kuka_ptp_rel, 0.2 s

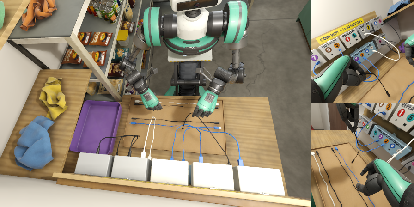R joints 20 39 -3 129 64 -93 14, 404 -168 203, -14 22 -97, 87 50 -1, 15, tips 15 26 124, 15 68 126, 7 44 74, -10 40 67, -22 39 60. L joints 30 13 -22 128 24 -82 20, 485 19 272, 30 -35 -89, -85 33 -41, 0, tips 14 -43 124, 17 -52 125, 6 -45 63, -10 -42 56, -22 -42 51. Torso joints 296. Base. Camera 770 -41 1034, -40 -16 -90, -9 99 -14

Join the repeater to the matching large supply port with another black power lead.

R: PTP_REL {A1 -0.13, A2 0.04, A3 0.14, A4 0.11, A5 0.06, A6 0.00, A7 -0.01}
R: GRIP(14.8)
L: PTP_REL {A1 2.10, A2 -0.64, A3 1.61, A4 0.34, A5 4.85, A6 -3.07, A7 -0.47}
L: GRIP(0.3)
